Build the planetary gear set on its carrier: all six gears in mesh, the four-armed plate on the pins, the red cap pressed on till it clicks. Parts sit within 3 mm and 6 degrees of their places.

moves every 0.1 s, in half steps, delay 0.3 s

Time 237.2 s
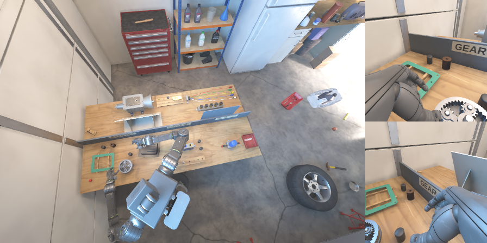C568 R402813316456578454428500569030t513510605i512569606m505536562r491533556l482532550e513784334 L357832264525579556591501459024t513487604i513435605m505464562r491466555l482467548e391804158

L383512437504466501500
L383514437504464501500
L383518437504464499500
L385522437504464499500
L389528439504466499500
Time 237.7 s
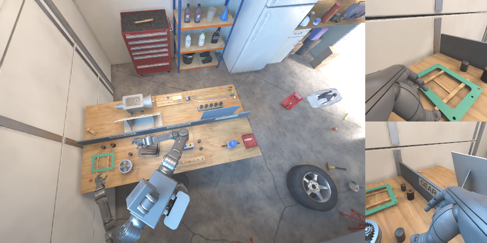C568 R402813316456578454428500569030t513510605i512569606m505536562r491533556l482532550e513784334 L332834252511577562598501481024t513487604i513435605m505464562r491466555l482467550e389801155

L392536442504466501500
L407544448502468501500
L430552462502472501500
L458546474502480501500
L481532488
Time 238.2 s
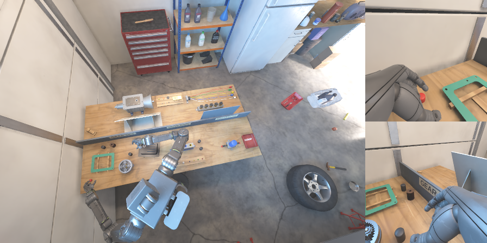C568 R402813316456578454428500569030t513510605i512569606m505536562r491533556l482532550e513784334 L308839240496575566600500506024t513487604i513435605m505464562r491466555l482467550e387800159

hold
hold
hold
hold
hold
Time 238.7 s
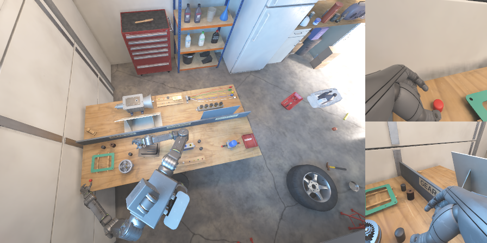C568 R402813316456578454428500569030t513510605i512569606m505536562r491533556l482532550e513784334 L298847234488574566598500519024t513487604i513435605m505464562r491466555l482467550e386802165

hold
L502498501
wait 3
L495512509500498500500
L488528519
L483540528
L480544530
L484540524
